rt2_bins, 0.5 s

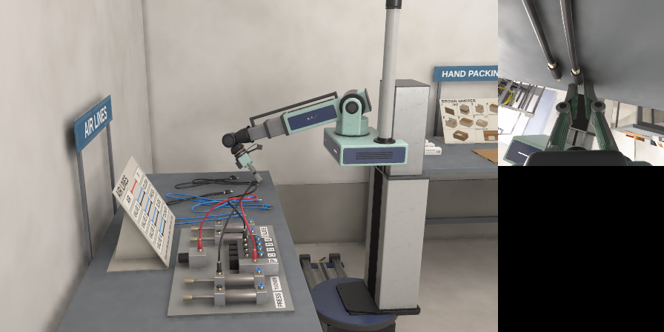R 458 -99 843, -56 30 -77, -12 -95 -28, 9. Base. Camera 632 2211 1591, -5 -96 -28, -100 6 -1

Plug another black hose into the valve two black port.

0 144 132 141 75 135 127 188 128 128 128
